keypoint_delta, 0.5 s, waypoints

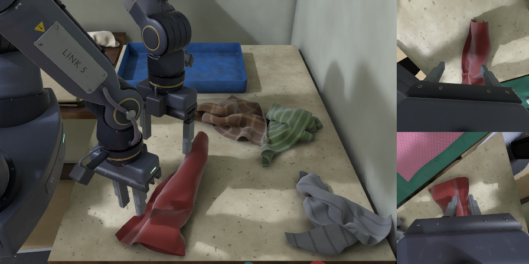R -119 540 521, 2 100 4, -88 0 47, 26. L -65 504 665, -4 100 -7, 87 0 -49, 87. Base. Camera 611, 0 59 81, 100 0 0

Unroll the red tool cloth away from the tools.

R488526495499501500501500505 L499550502452499526557501470 B500500500
